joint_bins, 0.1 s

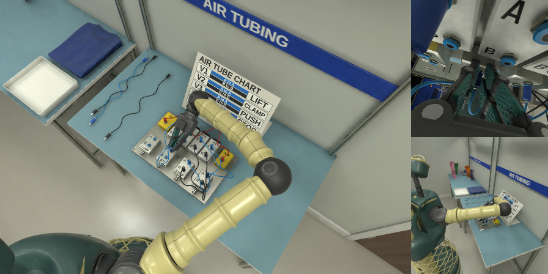R joints 115 59 49 101 149 90 63, 588 -308 74, -63 49 -60, -61 -80 -1, 12. Torso joints 576. Base. Camera 90 -446 1191, 43 0 -90, -1 -100 0

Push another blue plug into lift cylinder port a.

128 128 128 128 128 128 128 0 128 128 128 128
